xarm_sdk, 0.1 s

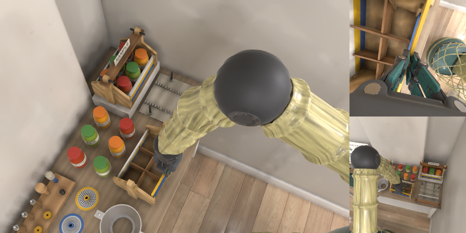R 636 -136 883, 0 0 -100, -100 2 0, 5. Camera 497 171 2003, 17 -40 -90, -89 -46 4
arm.set_servo_cartesian([636.4, -136.4, 882.8, 180.0, 0.1, -91.1])
arm.set_gripper_position(38)

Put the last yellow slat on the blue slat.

arm.set_servo_cartesian([636.5, -136.6, 864.5, 180.1, 0.1, -91.1])
arm.set_gripper_position(0)
